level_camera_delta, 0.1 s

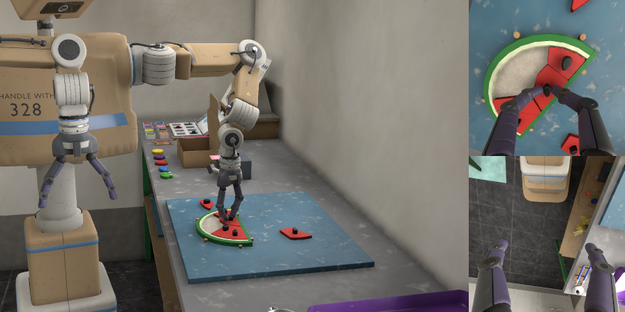R -327 444 1160, 0 100 0, 93 0 37, 126, tips 0 -74 146, 0 74 147. L -6 646 1565, 0 100 0, 64 0 77, 11, tips 0 15 146, 0 -13 147. Base. Camera 693, 0 29 96, 100 -1 0

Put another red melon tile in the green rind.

R500500500500500500500 L500496500500500500509t500506500i500493499 B500500500
